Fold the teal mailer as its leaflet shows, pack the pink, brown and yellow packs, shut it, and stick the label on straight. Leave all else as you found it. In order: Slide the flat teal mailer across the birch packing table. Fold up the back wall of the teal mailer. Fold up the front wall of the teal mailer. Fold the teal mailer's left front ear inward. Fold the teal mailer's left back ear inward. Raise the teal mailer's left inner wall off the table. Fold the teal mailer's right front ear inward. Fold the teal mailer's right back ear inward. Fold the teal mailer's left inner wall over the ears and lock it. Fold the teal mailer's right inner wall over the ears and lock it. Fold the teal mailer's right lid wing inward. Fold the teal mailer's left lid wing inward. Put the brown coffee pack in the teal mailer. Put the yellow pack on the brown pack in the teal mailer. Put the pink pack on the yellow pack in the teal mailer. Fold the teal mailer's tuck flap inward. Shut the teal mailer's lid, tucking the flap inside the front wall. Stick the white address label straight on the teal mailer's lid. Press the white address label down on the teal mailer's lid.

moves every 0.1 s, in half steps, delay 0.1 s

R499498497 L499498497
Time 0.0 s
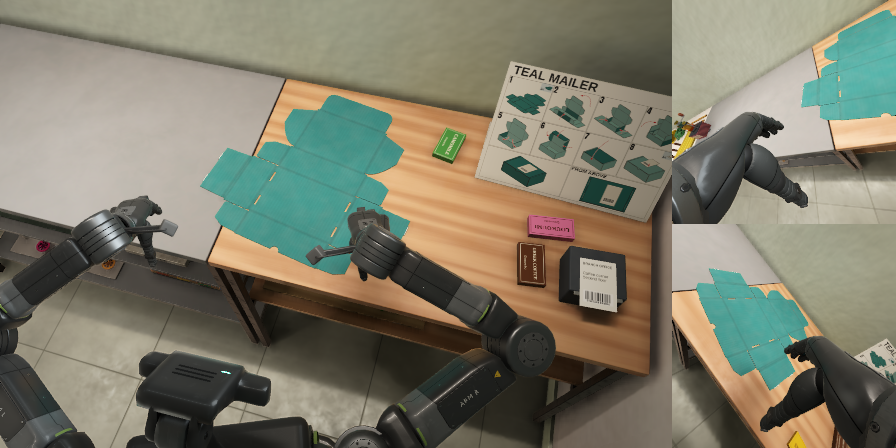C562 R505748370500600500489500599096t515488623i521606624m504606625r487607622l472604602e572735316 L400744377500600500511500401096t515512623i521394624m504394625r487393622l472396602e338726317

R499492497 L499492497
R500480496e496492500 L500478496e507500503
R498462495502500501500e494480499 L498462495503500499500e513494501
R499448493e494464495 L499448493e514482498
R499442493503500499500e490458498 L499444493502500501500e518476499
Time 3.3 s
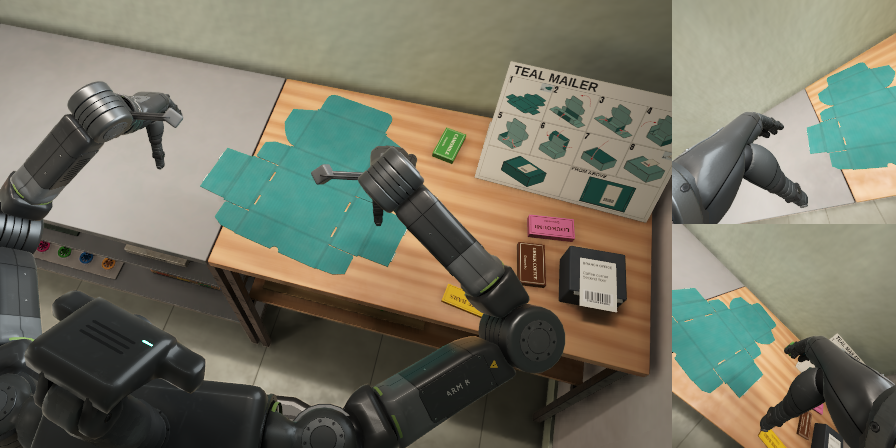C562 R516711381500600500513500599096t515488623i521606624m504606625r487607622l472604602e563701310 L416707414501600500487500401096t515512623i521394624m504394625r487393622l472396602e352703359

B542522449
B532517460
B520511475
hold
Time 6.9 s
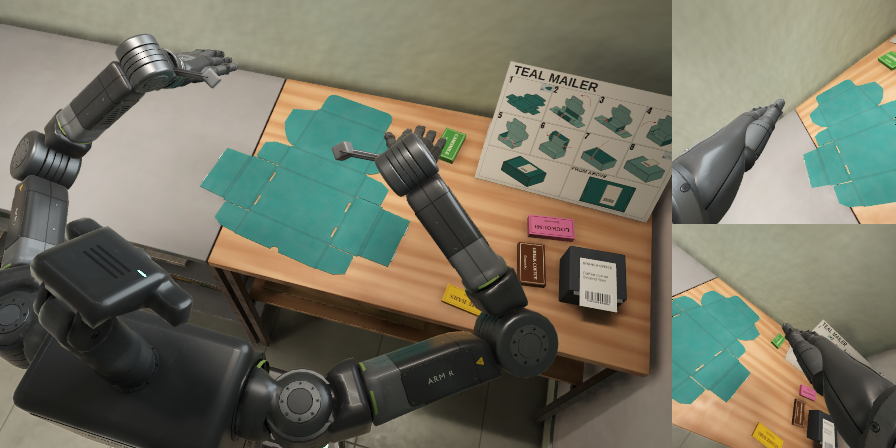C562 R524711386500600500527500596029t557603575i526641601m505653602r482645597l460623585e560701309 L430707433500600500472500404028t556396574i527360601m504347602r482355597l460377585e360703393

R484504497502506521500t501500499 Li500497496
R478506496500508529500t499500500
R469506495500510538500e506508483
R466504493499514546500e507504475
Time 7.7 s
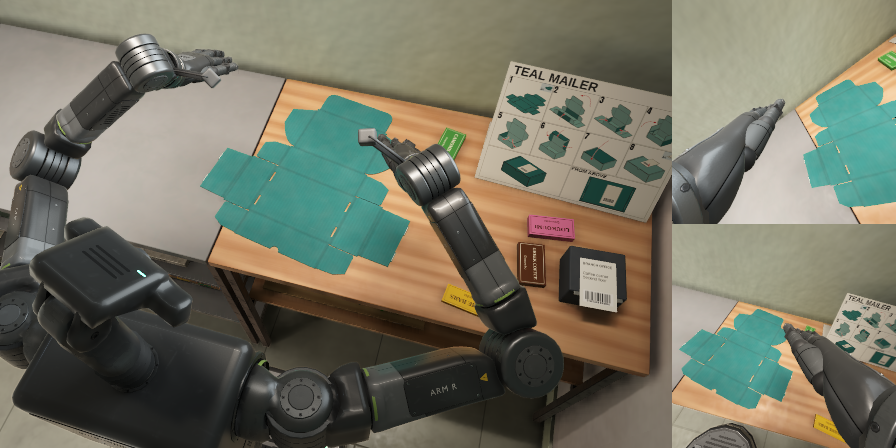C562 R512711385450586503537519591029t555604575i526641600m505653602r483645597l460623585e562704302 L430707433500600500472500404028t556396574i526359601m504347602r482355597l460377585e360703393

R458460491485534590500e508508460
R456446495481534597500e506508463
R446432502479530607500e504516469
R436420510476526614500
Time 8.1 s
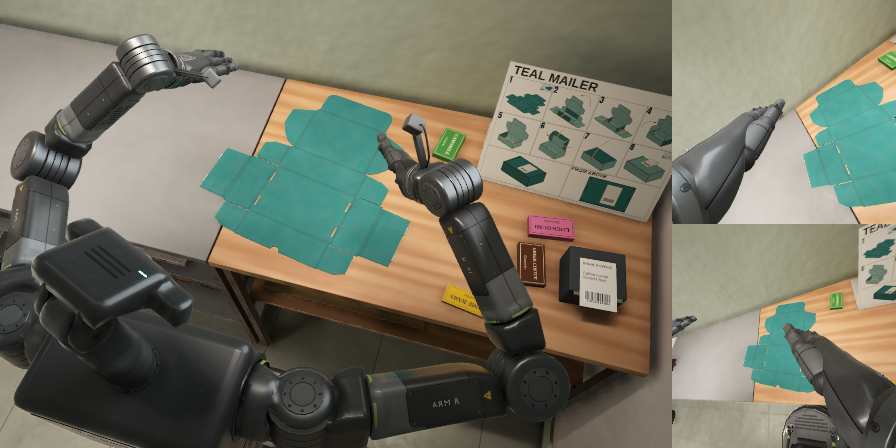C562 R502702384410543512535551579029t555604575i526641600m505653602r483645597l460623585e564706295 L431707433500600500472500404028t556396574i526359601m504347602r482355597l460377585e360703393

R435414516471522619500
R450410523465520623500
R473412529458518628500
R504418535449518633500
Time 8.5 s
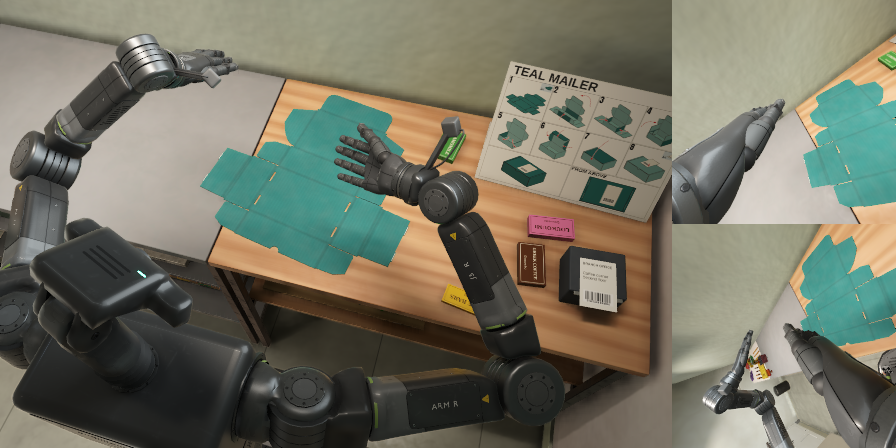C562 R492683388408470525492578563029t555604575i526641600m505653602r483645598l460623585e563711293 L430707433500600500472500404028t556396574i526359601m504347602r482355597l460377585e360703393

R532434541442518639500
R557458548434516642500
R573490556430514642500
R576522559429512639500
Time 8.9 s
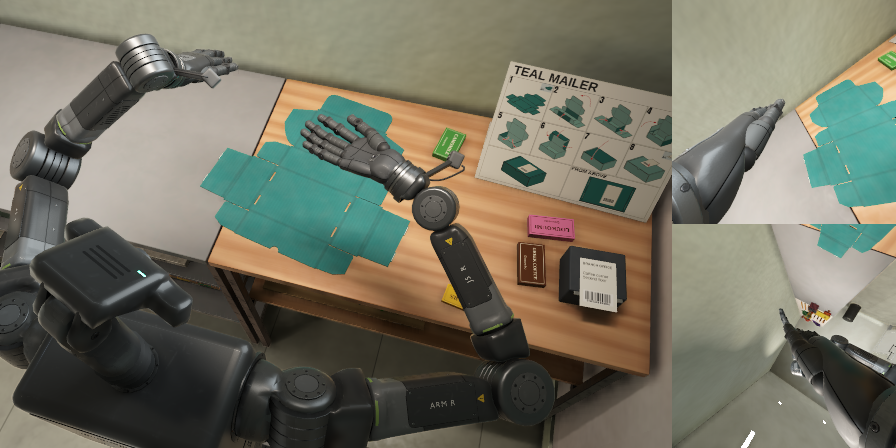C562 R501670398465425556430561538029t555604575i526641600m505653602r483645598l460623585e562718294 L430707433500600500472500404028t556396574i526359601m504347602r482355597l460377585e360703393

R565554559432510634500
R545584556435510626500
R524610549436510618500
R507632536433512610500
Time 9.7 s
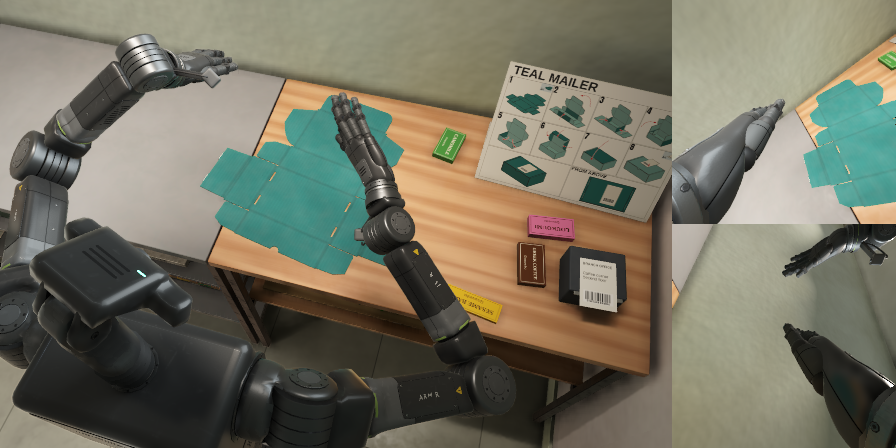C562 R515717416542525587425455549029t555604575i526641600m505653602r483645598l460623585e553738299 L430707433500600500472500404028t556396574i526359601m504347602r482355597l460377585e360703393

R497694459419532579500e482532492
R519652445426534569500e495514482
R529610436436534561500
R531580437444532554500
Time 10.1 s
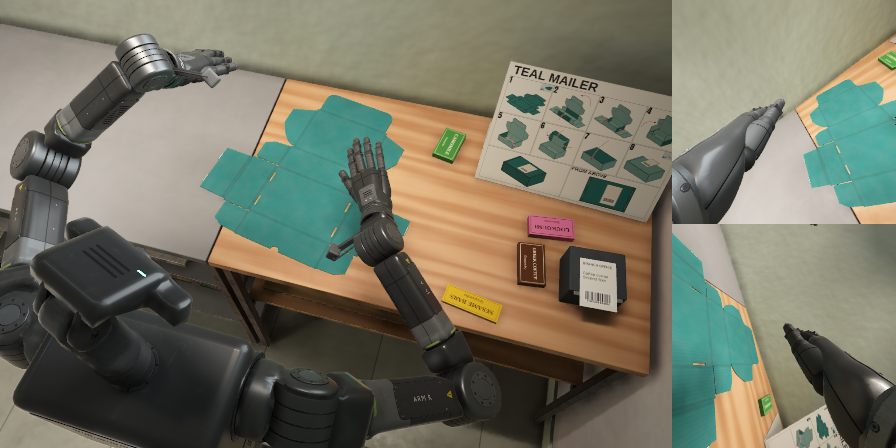C562 R515755407529581551463460584029t555604575i526641600m505653602r483645598l460623585e549746297 L430707433500600500472500404028t556396574i526359601m504347602r482355597l460377585e360703393

R523562440452530546500
R516550441457526542500
R508540444462524535500
R506530450467520529500e501500487
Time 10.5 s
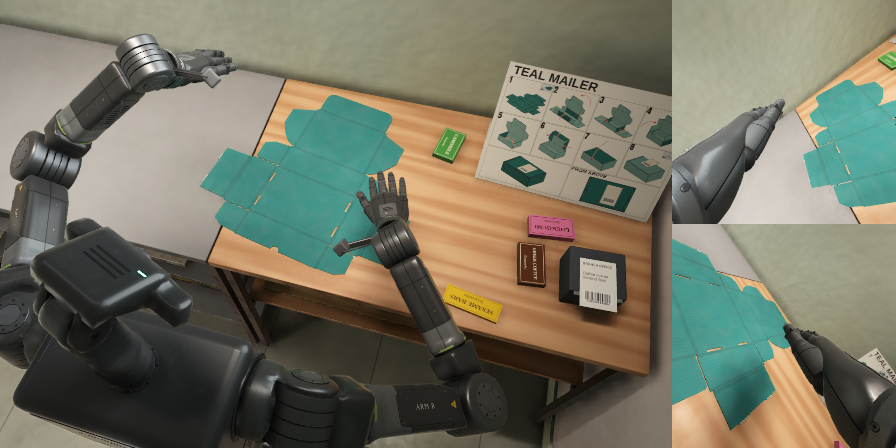C562 R518768394507598519489482598029t555604575i526641600m505653602r483645598l460623585e550745293 L430707433500600500472500404028t556396574i526359601m504347602r482355597l460377585e360703393

R502522457471516524500
R499516464476512520500
R499510473483510514500
R498506481490506508500
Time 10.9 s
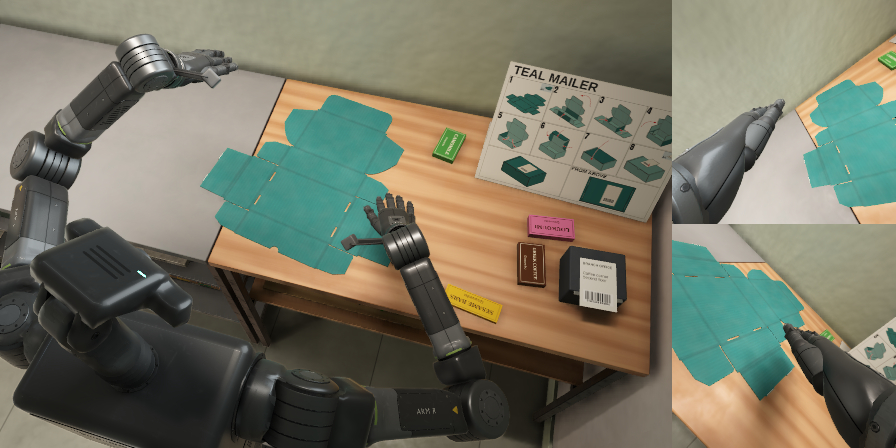C562 R519773385493600501501500600029t555604575i526641600m505653602r483645598l460623585e551745290 L430707433500600500472500404028t556396574i526359601m504347602r482355597l460377585e360703393

R498502490494504504500
R498498495
hold
hold
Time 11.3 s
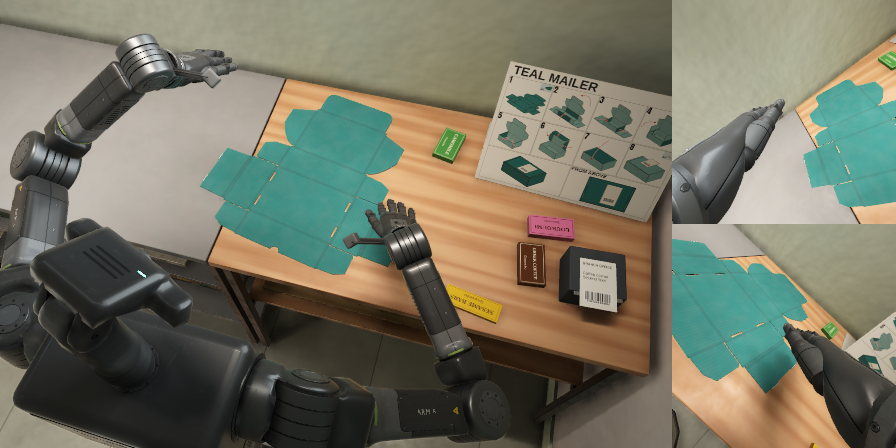C562 R518773383490599497504504600029t555604575i526641600m505653602r483645598l460623585e551744290 L430707433500600500472500404028t556396574i526359601m504347602r482355597l460377585e360703393

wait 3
R496496498
hold
hold
R498496499
hold
hold
R508532517 L487540500498506499500
R516568536501500503500 L473582501497512497500
R524592553 L463614503495516496500l500501500
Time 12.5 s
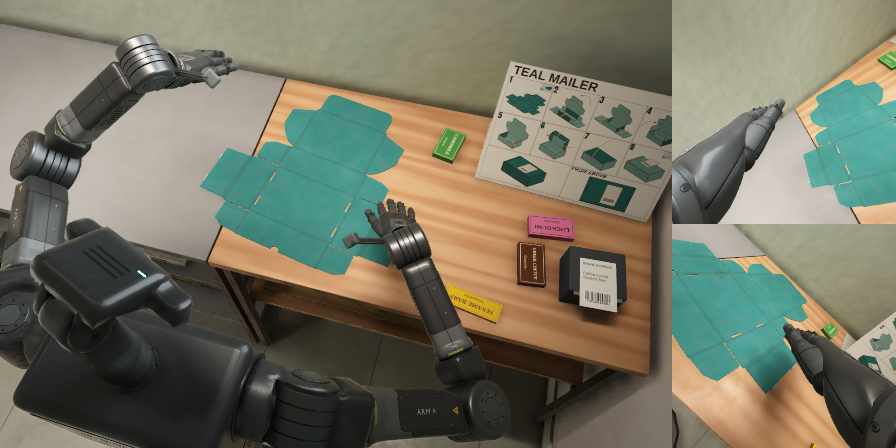C562 R519774384490599497504503600029t555604575i526642600m505653602r483645598l460623585e551745290 L430709433500600500471500404028t556396574i526359601m504347602r482355597l460377585e359704393

R525582556i500500499 L463612503497516497500
R517552539501500498500 L466614502497516497500
R508522517 L467612500497516497500
Ri501501499 L467610500495516496500l500500501
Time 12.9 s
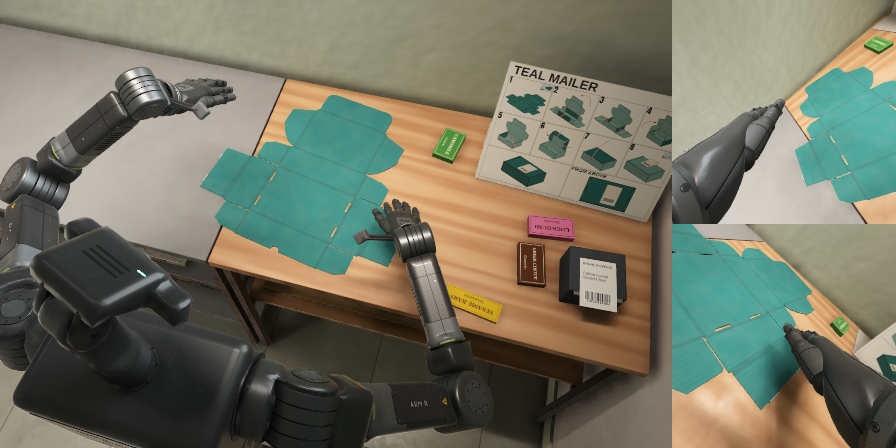C562 R523790394488599496503504600028t555604575i526640602m505653602r483645598l460623585e546751295 L424731434502600497461498408028t556396574i526359601m504347602r482355597l461378585e348719388

Ri501504494 L467612500495516496500e446542460
Ri501504495 L468612503495516496500l499500500e452540460
L467612505497516497500e459538459
Ri500503496 L471610506497514497500e468538463
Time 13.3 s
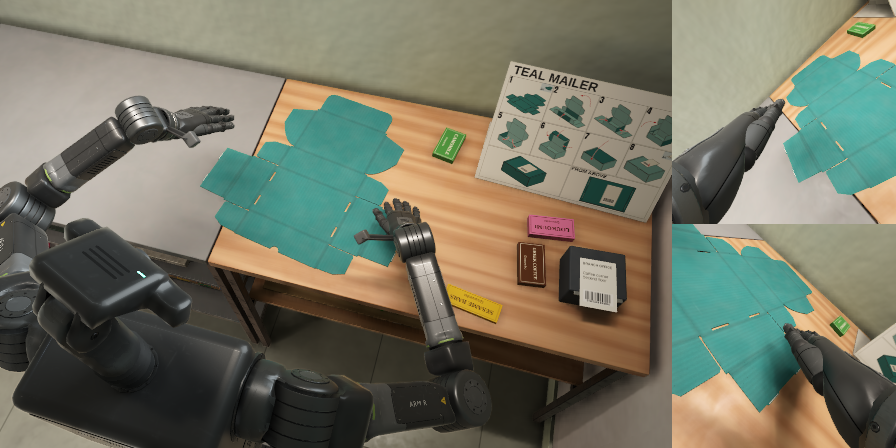C562 R523790394489599497504503600029t555604575i527641601m505653602r483645598l460623585e545751296 L418753434504600494452497413028t556396574i526359601m504347602r482355597l460378586e338728380

L475608511497514497500
L486606520497512497500
L498598532499508497500
L514594546501504498500
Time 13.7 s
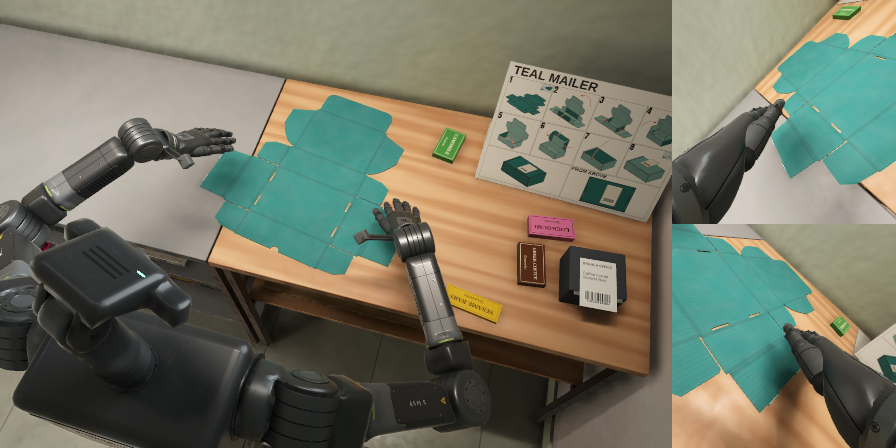C562 R523790394489599497504503600029t555604575i526641601m505653602r483645598l460623585e545751296 L413774437506599491443496418028t556396574i526359601m504347602r482355597l460377585e334735374

L521586554
L519554540
hold
L502498501
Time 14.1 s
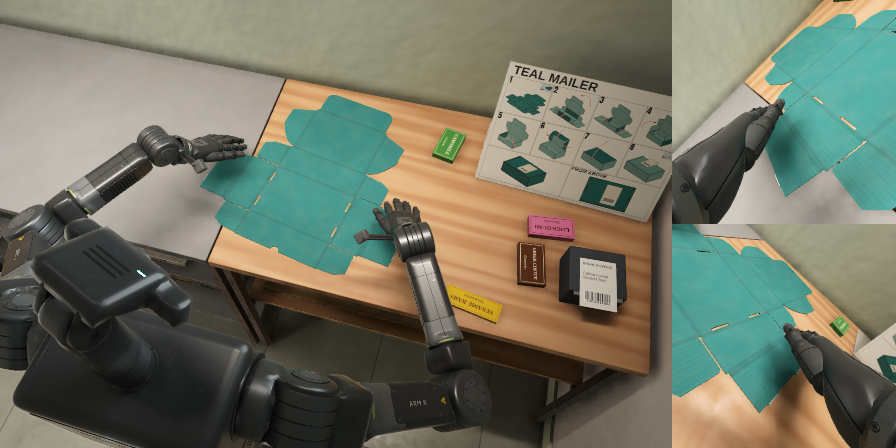C562 R523791395489599497504503600029t555604575i526641600m505653602r483645598l460623585e545751296 L416791445506599490442496419028t556396574i526359601m504347602r482355597l460377585e343741376

hold
L498498499500500500500
hold
hold
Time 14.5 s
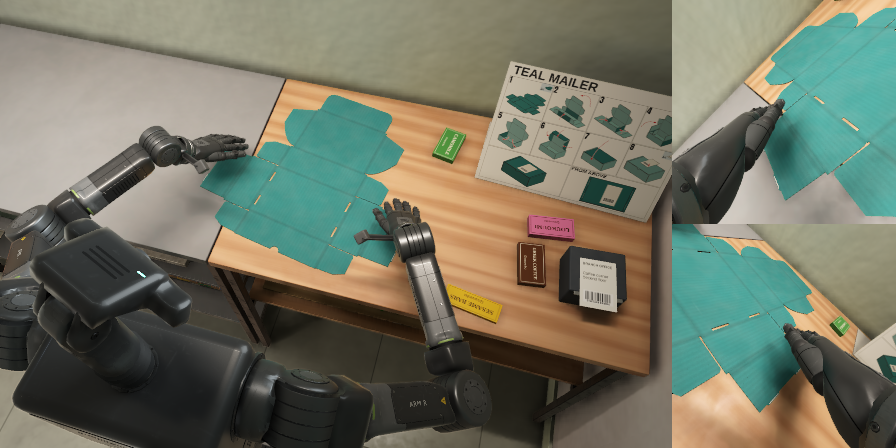C562 R523790394489599497504503600029t555604575i526641600m505653602r483645598l460623585e545751295 L417791446506599491442497419028t556396574i526359601m504347602r482355597l460377585e343741376

hold
L499496497
R499500497 L499500497
R500512500 L498512499
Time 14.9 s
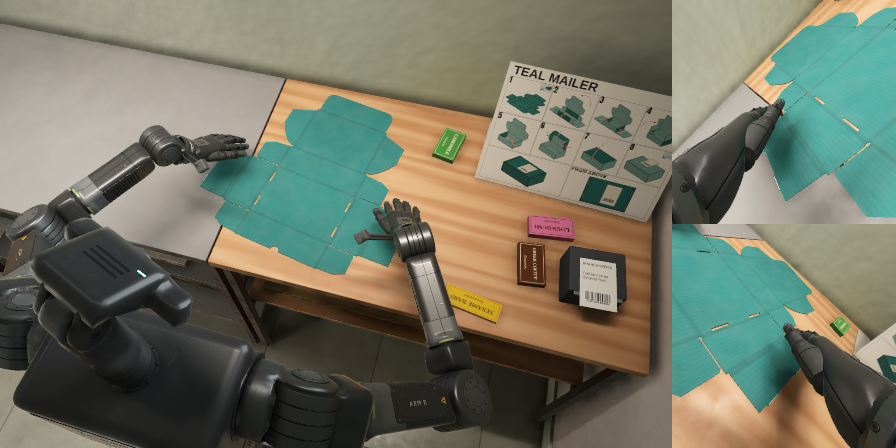C562 R523790394489599497504503600029t555604575i526641600m505653602r483645598l460623585e545751296 L417791446506599491442496419028t556396574i526359601m504347602r482355597l460377585e343741376

R500528500 L497528501
R498538499 L497536501
R498536499 L496538498500502500500
R496532494 L496532494
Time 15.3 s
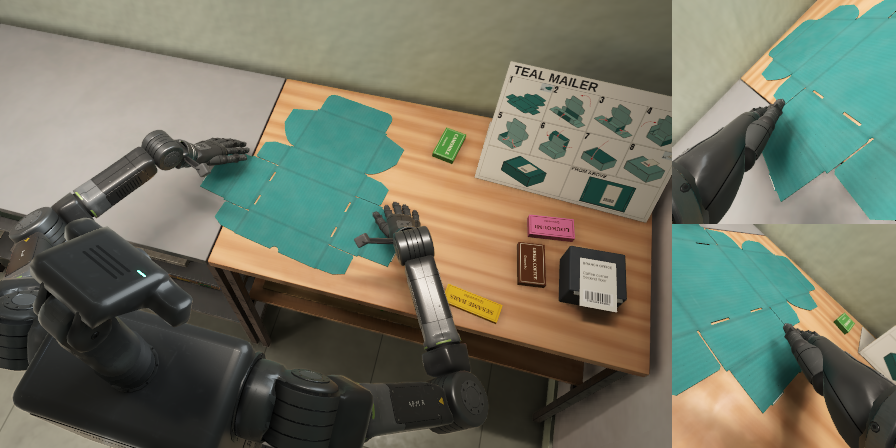C562 R523796395489599497503504600029t555604575i526641600m505653602r483645598l460623585e544752295 L416796446506599491442496419028t556396574i526359601m504347602r482355597l460377585e344742375

R495526491 L494526489
R491516482 L490516480
R488504479m500499502 L485506471
R486500474m500499502 L480502462m501501502
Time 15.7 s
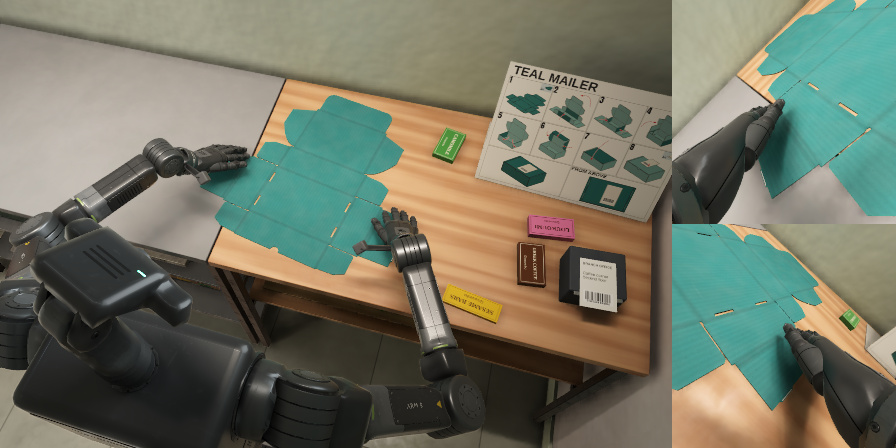C562 R522800393489599497504503600030t555604575i526642600m504654600r483645597l460623585e543754294 L415800444507599491441497419029t556396574i526359600m504345600r482355597l460377585e343744374

R486500474i501502497m500499502 L477500459500498500500i501498496m501502503
R485500471i501499500m500498502 L476500456
R482500467500498500500i501502497m500497503 L474500451497498501500i501498496m500503503
R480500462498496499500i501503496m500497503 L470500440497498501500i500498497m500503503
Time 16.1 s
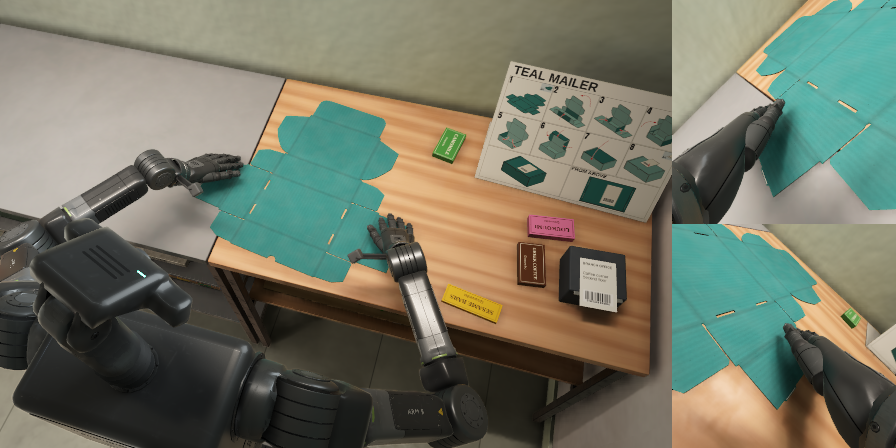C562 R520800388489599498504503600030t555604575i526641600m504655600r483645597l460623585e544754289 L411801437507599492442498419030t556396574i527358599m505345600r482355597l460377585e337745369

R478500457m500498503 L468500432i500498496e447486467
R478498452497496501500i501503495 L466500425i500497496m500504504r500501501
R477500450i501503495m501497504 L465500422497498501500i500497495
R477500450i501504494 L466500420i501496495m500504505r501501502
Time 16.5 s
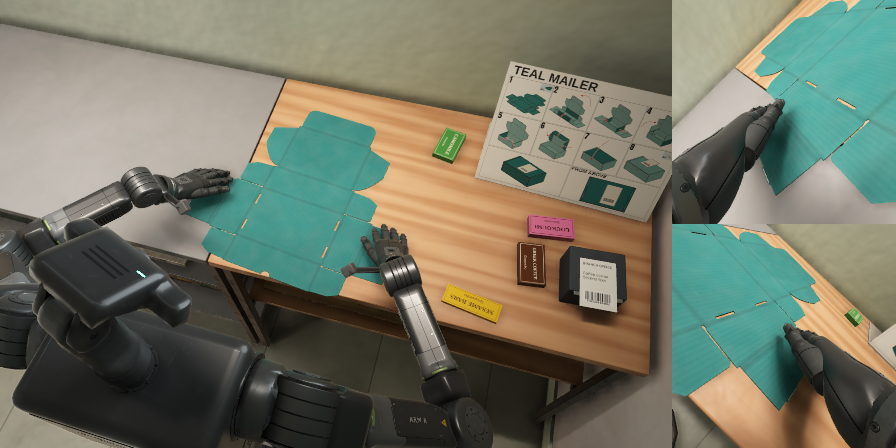C562 R516800380489599497502503600030t555604575i527642599m504655600r482645597l460623585e545753283 L405801424507599492443497418029t556396574i526358599m504346600r482355597l460377585e327743363

R477500450500498500500i500503496m501496505 L466500420497496501500i500498497
R479500451i500502497 L468500421
R482500454497496501500m501497504 L471500425i500498497r500501501
R484500459i500502498m501498503 L474500433i500498498m501505505r499500500
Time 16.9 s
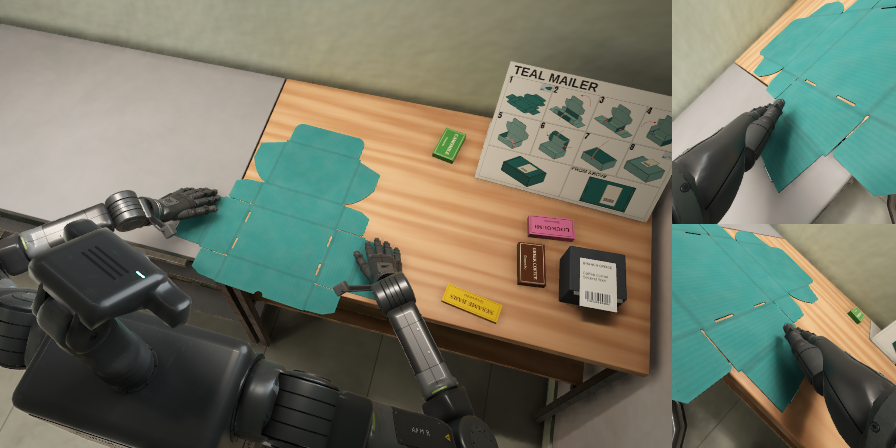C562 R512800371489599498501502600030t555604575i527642598m504655601r482645597l460623585e546751275 L399800410507599492444497417029t556396574i526358599m504346601r483355597l460377585e317739354

R486500465m501497503 L479502440498498499500i501497497r499500500
R488500468500498500500m501496504 L482502448r500501501
R489500471i500502497m501496505 L485502456i500498498r500501500
R491502476m501497503 L488500464
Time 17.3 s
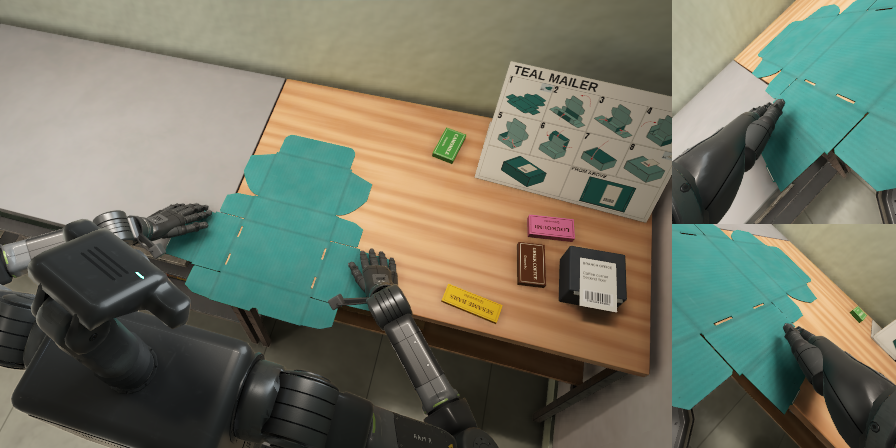C562 R509800364489599498499502600030t555604575i527644597m504653603r482645597l460623585e547748270 L395800399508599492445498416030t556396574i527356597m505346601r482355598l460377585e310735348

R493502481 L490500469m500504505
R496502489m501498501 L494500480i500501500r500499500
Ri500502498m501498501 Li500501501
Rm501498500 Li500502502
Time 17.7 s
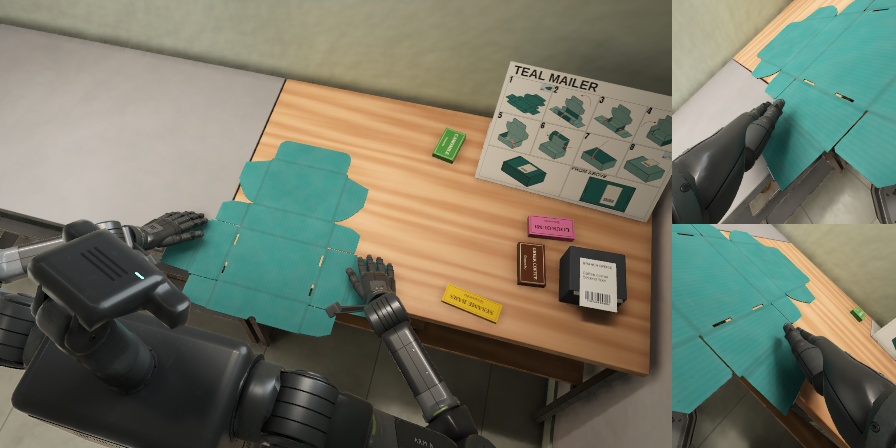C562 R508800361489599498499502600029t555604575i527643598m504652604r482645597l460623585e548747267 L394800394508599492445497416031t556396574i527355595m504346601r482355597l460377585e307732345

R501504498i500502497 Li500501501r501500500
Rm501499499 Lr500501500
Ri500499500m500498500 L500502500499500502500m501505506
Ri500499502m500498501
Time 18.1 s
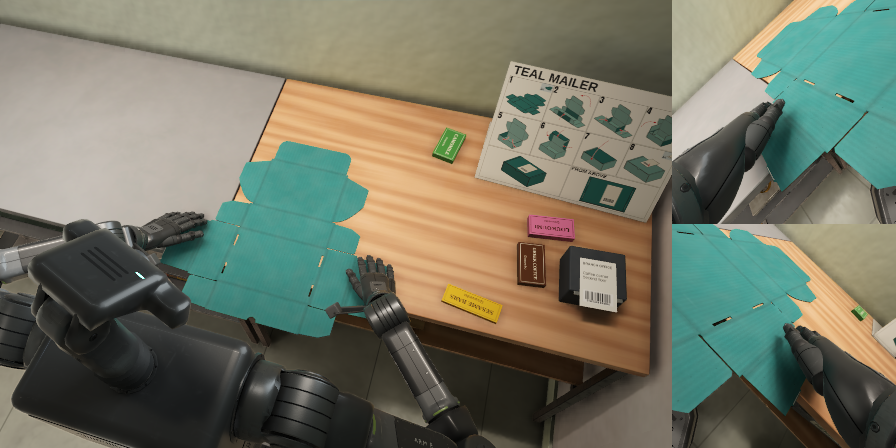C562 R508801361489599497499502600031t555604575i527645595m505654600r482645597l460623585e548747267 L394800394508599492445497416030t556396574i527357597m504346602r482355598l460377585e307732345

Rm500501498 Lm501505505
Rm500499502 Lm501504504
Ri500500499
Rm499502499 Lm501505505
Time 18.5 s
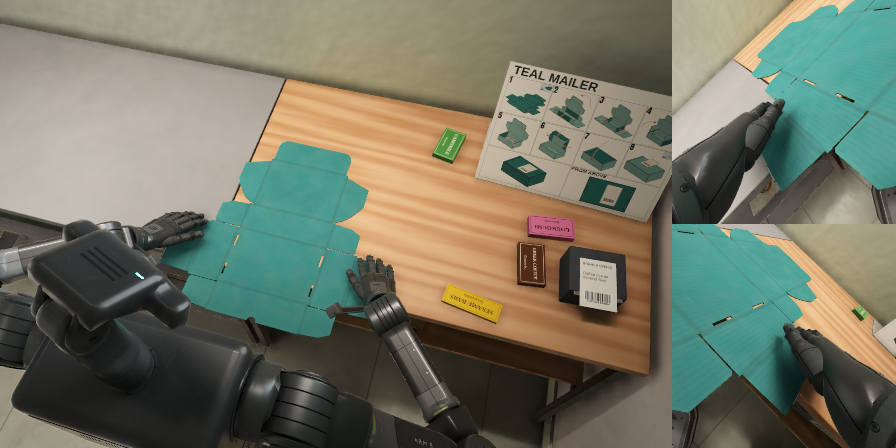C562 R508801361489599497499503600030t555604575i526644597m505654600r483645597l460623585e548747267 L394800394507599492445498416030t556396574i527357597m504346602r482355597l460377585e307732345

R503500503m499501500 L500500500
Ri500501498m499500501
Rm500498503
hold
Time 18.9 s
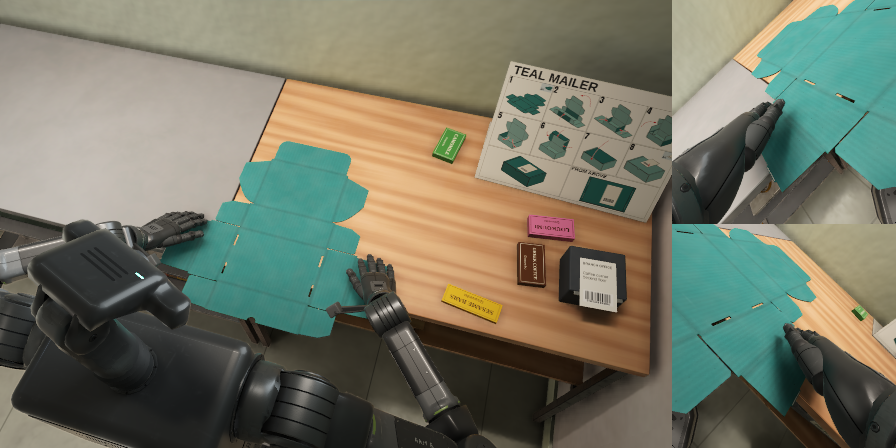C562 R508800361489599497499502600030t555604575i526641600m505654601r483645597l460623585e548747267 L394800394507599492445497416029t556396574i527357597m504347602r482355597l460377585e307732345

Rm500498503
hold
R501492503i501503496 L499492502
R502474505i501504495m499498502 L500476504
R502452505i501503496 L500452504
R502432501m500500499 L502430501m500500501
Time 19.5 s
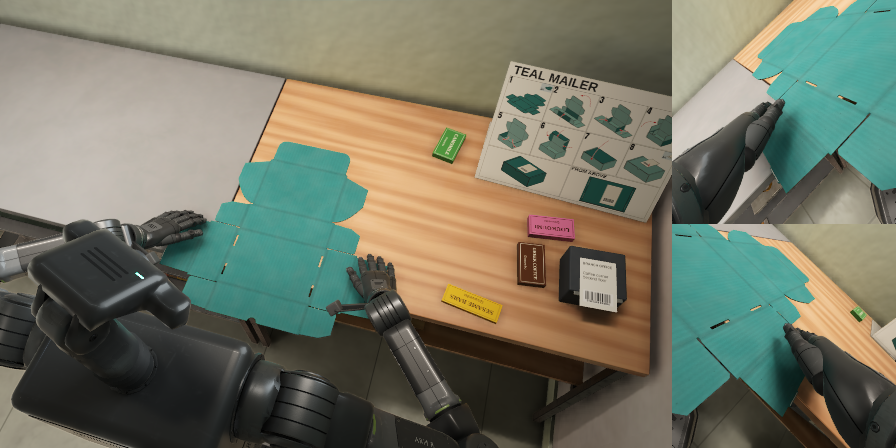C562 R508798361489599497499503600029t555604575i527642599m504652603r483645597l460623585e548746267 L394798394507599492445497416028t556396574i527357597m505351606r482355597l460377585e307731345

R500438496i500502497m500501499 L500436496m499497497
R499464497i500502497 Lm499496496
Ri500503496 L500488500
hold
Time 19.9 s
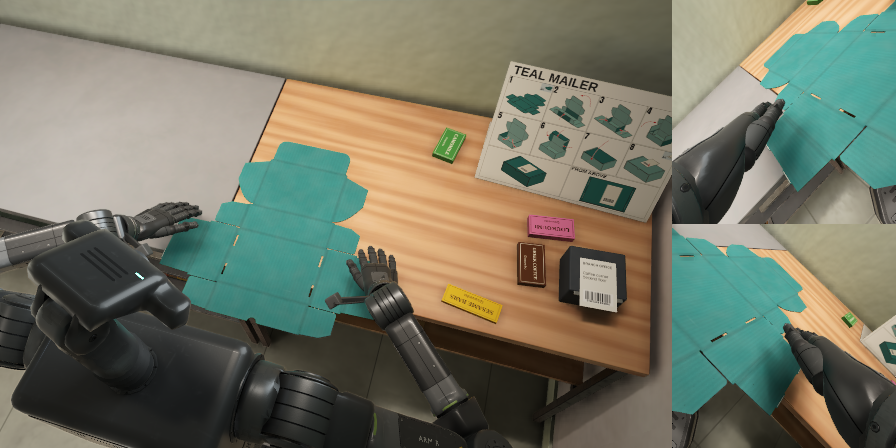C562 R508788361489599497499503600029t555604575i527642599m504653602r483645597l460623585e551742269 L394788393507599492445497416029t556396574i527357597m504347603r482355597l460377585e305726346

R500500500
hold
Ri500502497
hold
L502500501e503522488
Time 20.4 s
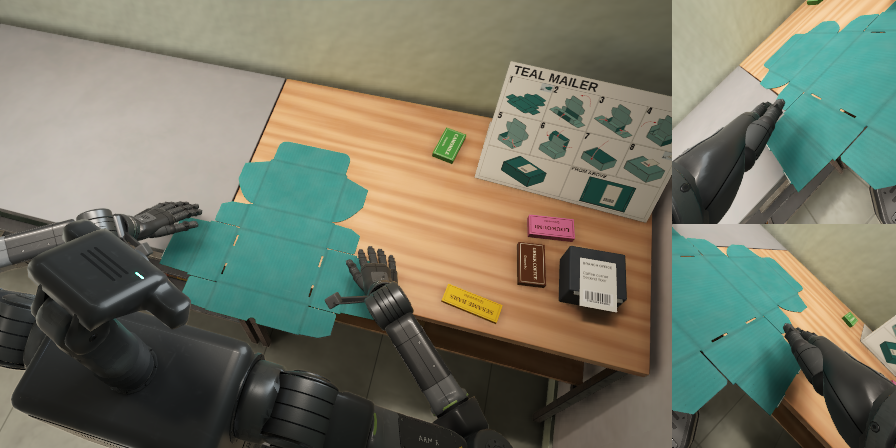C562 R508788361489599497499503600029t555604575i527642599m504653602r483645597l460623585e551742269 L394788394507599492445497416030t556396574i527357597m504347602r482355597l460377585e305726346

Ri500503496 Le506540478
Le510552469
Le513556466
Ri501502497 Le519562463
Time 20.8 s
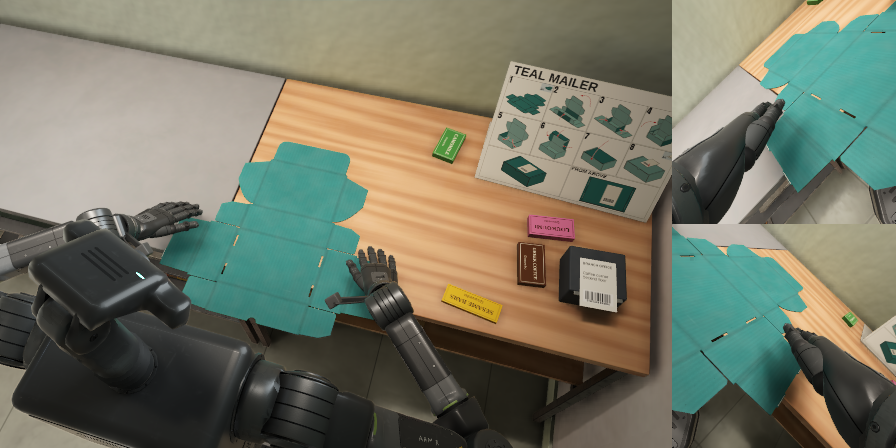C562 R508788361489599497499503600029t555604575i526642599m504653602r483645597l460623585e551742269 L394788394507599491445497416030t556396574i527357597m504347602r482355597l460377585e306732343

Ri501503496 Le525568461
Ri501502497 Le533572458
Ri500503496 Le540576457
Ri500503496 Le550578455
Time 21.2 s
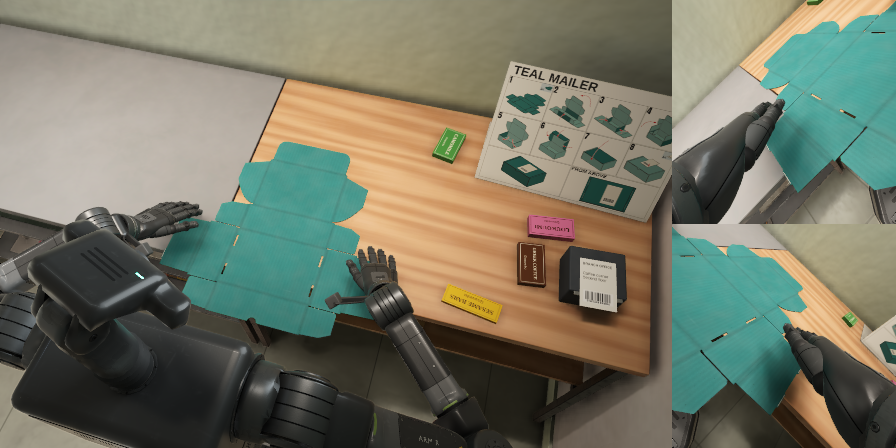C562 R508788361489599497499503600029t555604575i527642599m504653602r483645597l460623585e551742269 L394788394507599491445497416029t556396574i527357597m504347602r482355597l460377585e311744335

Ri500503497 Le558578456
L501498503e566576458
Ri500502497 Le574574459
Ri500500499 Le579568464
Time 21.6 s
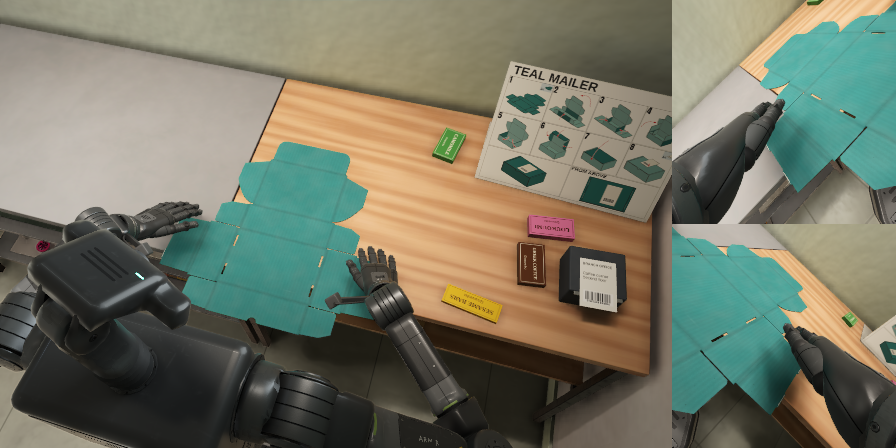C562 R508788361489599497499503600030t555604575i527644596m504653602r483645597l460623585e551742269 L394788394507599491445497416029t556396574i527357597m504347602r482355597l460377585e321759327

Ri500499501 L500500500e560548475
Le530522487
hold
hold
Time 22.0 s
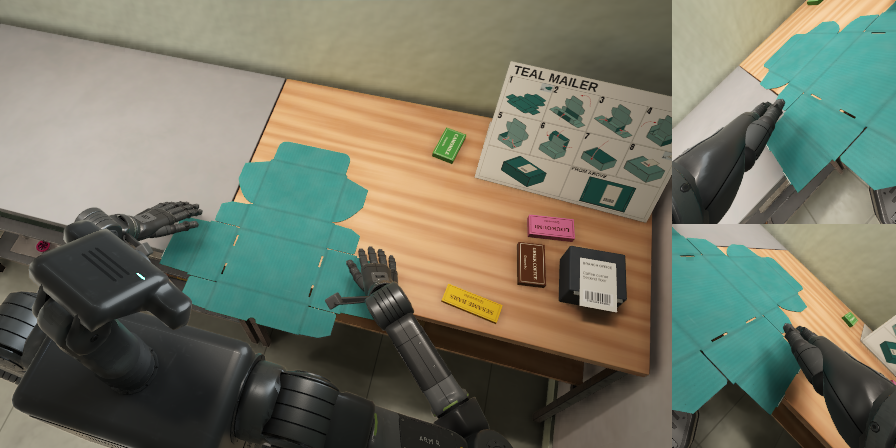C562 R508788361489599497499503600030t555604575i527644597m504653602r483645597l460623585e551742269 L394788393507599491445497416029t556396574i527357597m504347602r482355597l460377585e332769321

hold
hold
R499498502e480528495
Re460554490
Re441574486
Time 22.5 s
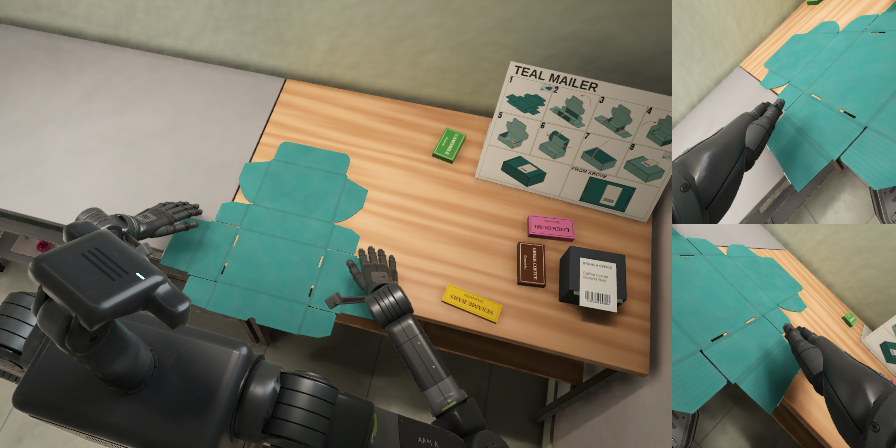C562 R508788361489599497499503600030t555604575i527644597m504653602r483645597l460623585e551743268 L394788394507599491445497416029t556396574i527357597m504347602r482355597l460377585e332769321

Re434574489
Re427574495
Re421572499
R501500503e416568505
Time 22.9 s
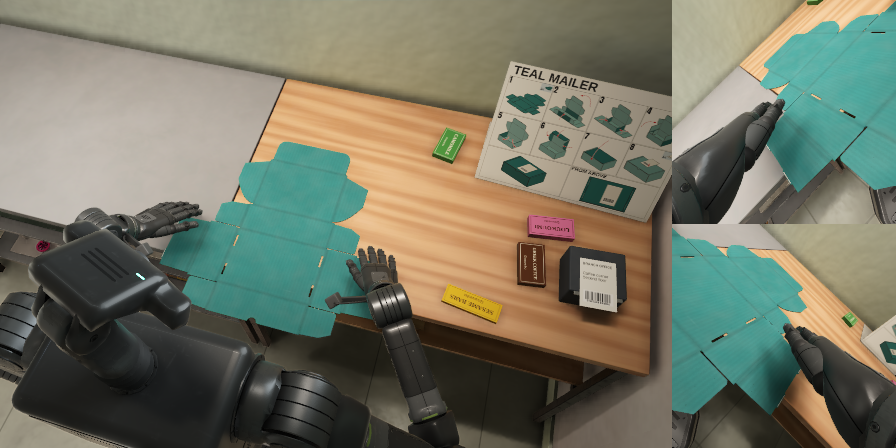C562 R508788361489599497499503600030t555604575i527644597m504653602r483645597l460623585e539757266 L394788393507599491445497416029t556396574i527357597m504347602r482355597l460377585e332769321

Re411564512
Re408560517
Re406554523
Re405548529
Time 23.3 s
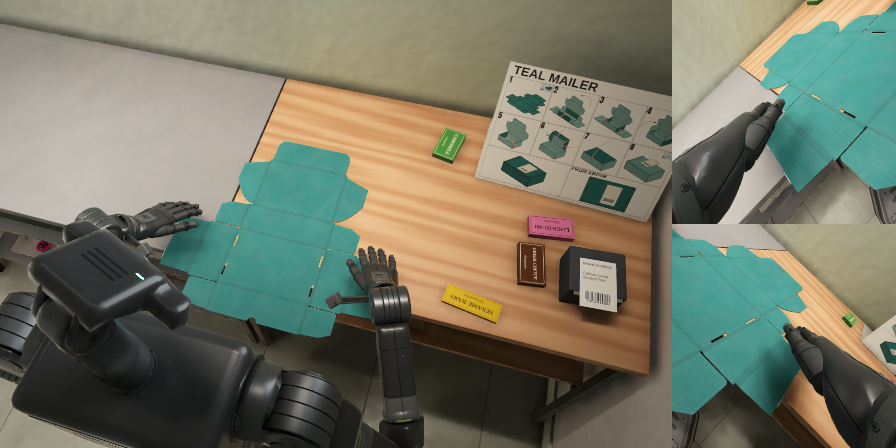C562 R508788361489599497499503600030t555604575i527644597m504653602r483645597l460623585e522770267 L394788394507599492445497416029t556396574i527357597m504347602r482355597l460377585e332769321

Re403542534
Re421530532
hold
hold
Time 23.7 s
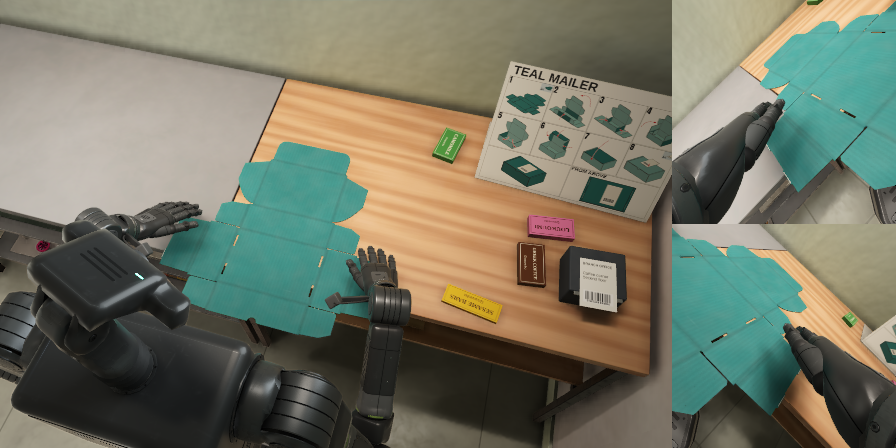C562 R508788361489599497499503600030t555604575i527644597m504653602r483645597l460623585e504778273 L394788394507599491445497416029t556396574i527357597m504347602r482355597l460377585e332769321

hold
hold
hold
Li499504505m500505505r502507508
R500500500 Lm500511511r503510510
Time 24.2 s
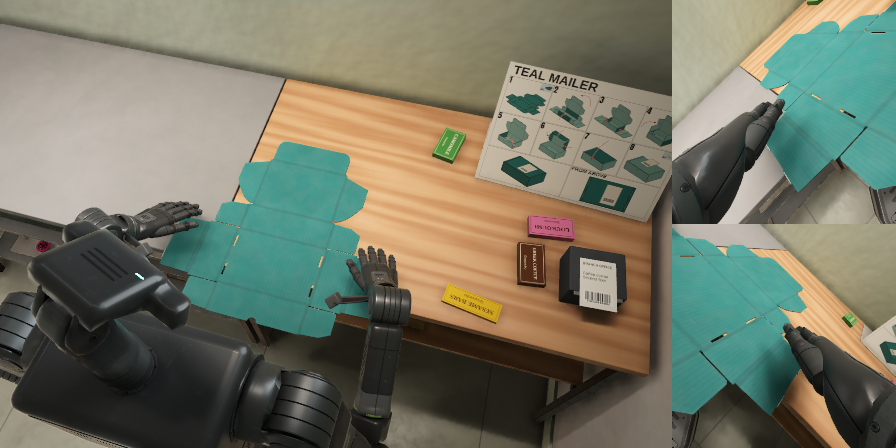C562 R508788361489599497499503600030t555604575i527644597m504653602r483645597l460623585e503778273 L394788394507599491445497416029t556396574i527357597m504347602r482355597l460377585e332769321

Li499504505m500511510r503510509
Li499505505m500509508r502511509
Li499504505m500506504r501511508
Lm500505503r501512507
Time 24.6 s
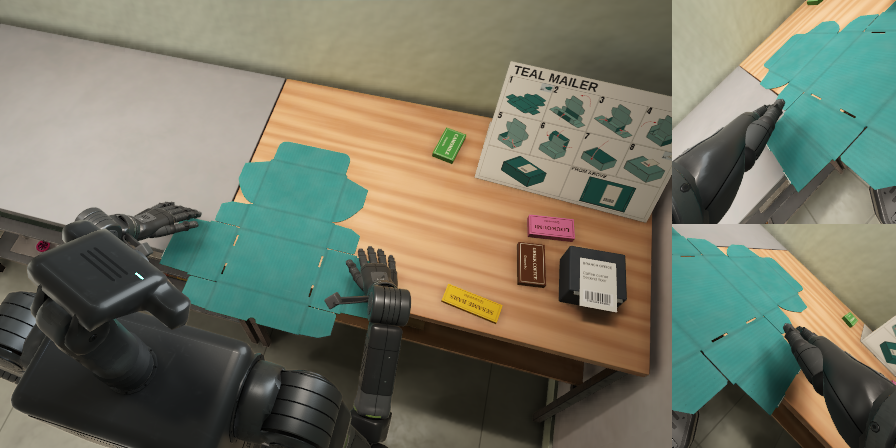C562 R508788361489599497499503600030t555604575i527644597m504653602r483645597l460623585e503778273 L394788394507599491445497416021t556396574i525362603m504358613r485367608l460377585e332769321

Lm500504502r501512507
Lm500504502r501511505
Lm500504502
Lm500504502
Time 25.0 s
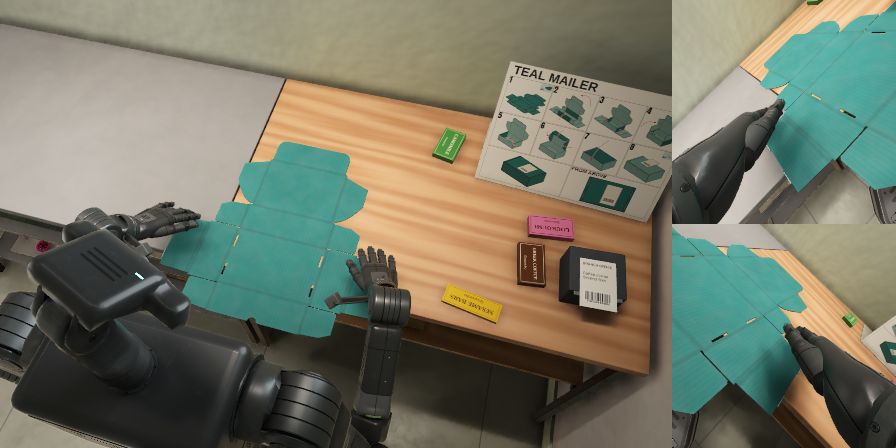C562 R508788361489599497499503600030t555604575i527644597m504653602r483645597l460623585e503778273 L394788394507599491445497416017t556396574i525365606m504364617r486382618l460377585e332769321

Lm500504502
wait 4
L501498503
hold
hold
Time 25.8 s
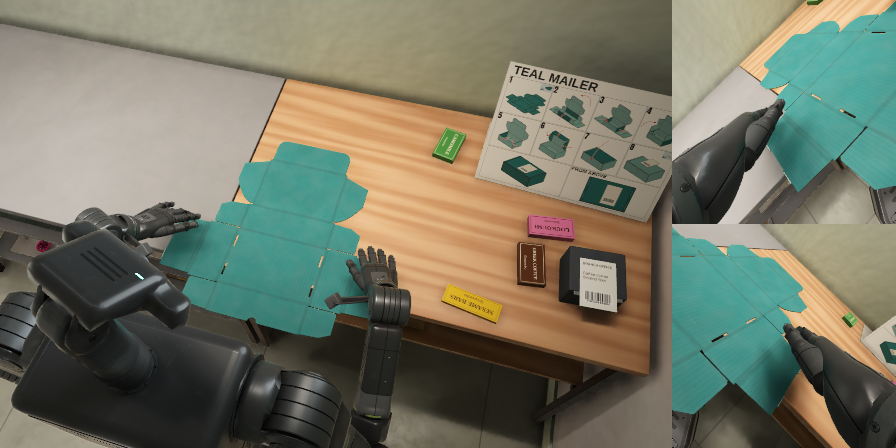C562 R508788361489599497499503600030t555604575i527644597m504653602r483645597l460623585e503778273 L394788394507599491445497416014t556396574i525365606m504369619r487386619l460377585e332769321

hold
R472510507506486501500 L503492512487494494500
R445520514513472500500e477502483 L502484523474490486500
R426528517518464499500e472502476 L503478532465490481500
